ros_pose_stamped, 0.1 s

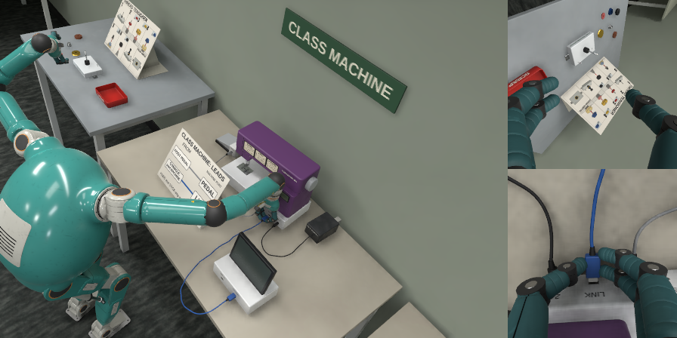R 555 -554 39, 0 4 -100, 11 99 4, 12, tips 0 -14 144, 12 15 146, -12 14 146. L 415 539 391, 61 55 -57, 26 54 80, 79, tips 0 49 145, 12 -47 147, -12 -48 147. Base. Camera -452 -1056 1418, 61 36 -70, 61 -78 13
right_pose: {position: {x: 0.5555, y: -0.5543, z: 0.0387}, orientation: {x: -0.054, y: -0.998, z: -0.018, w: 0.002}}
right_gripper: {position: 0.0117}
right_thumb: {thumb_x: 0.0000, thumb_y: -0.0143, thumb_z: 0.1445}
right_index: {index_x: 0.0115, index_y: 0.0146, index_z: 0.1462}
right_middle: {middle_x: -0.0115, middle_y: 0.0144, middle_z: 0.1459}
left_pose: {position: {x: 0.4153, y: 0.5394, z: 0.3914}, orientation: {x: 0.266, y: 0.846, z: 0.399, w: 0.234}}
left_gripper: {position: 0.0787}
left_thumb: {thumb_x: 0.0000, thumb_y: 0.0485, thumb_z: 0.1453}
left_index: {index_x: 0.0115, index_y: -0.0471, index_z: 0.1469}
left_middle: {middle_x: -0.0115, middle_y: -0.0475, middle_z: 0.1468}
base: {forward: 0.0000, left: 0.0000, turn_left: 0.000}

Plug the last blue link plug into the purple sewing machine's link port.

right_pose: {position: {x: 0.5614, y: -0.5551, z: 0.0387}, orientation: {x: -0.054, y: -0.998, z: -0.018, w: 0.001}}
right_gripper: {position: 0.0000}
right_thumb: {thumb_x: 0.0000, thumb_y: 0.0074, thumb_z: 0.1335}
right_index: {index_x: 0.0115, index_y: -0.0044, index_z: 0.1382}
right_middle: {middle_x: -0.0115, middle_y: -0.0024, middle_z: 0.1387}
left_gripper: {position: 0.0791}
left_thumb: {thumb_x: 0.0000, thumb_y: 0.0494, thumb_z: 0.1458}
left_index: {index_x: 0.0115, index_y: -0.0474, index_z: 0.1469}
left_middle: {middle_x: -0.0115, middle_y: -0.0479, middle_z: 0.1468}
